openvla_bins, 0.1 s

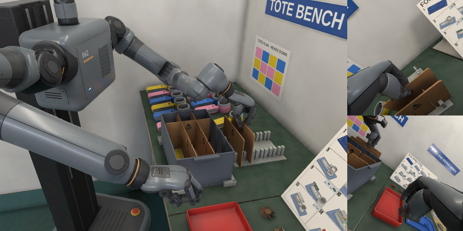R 26 202 630, 35 79 50, 93 -35 -10, 18, tips 17 29 123, 25 64 124, 6 64 124, -13 41 66. L 247 28 925, 11 85 52, -98 18 -9, 0, tips 17 -38 124, 24 -54 125, 6 -54 125, -13 -40 67. Base. Camera 1403, -1 -87 -50

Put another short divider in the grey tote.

128 128 128 128 128 128 48 128 128 128 128 128 128 128 128 128 128 128 128 129 116 120 127 132 130 0 129 123 125 128 131 126 128 130 126 128 128 128 128 128 128
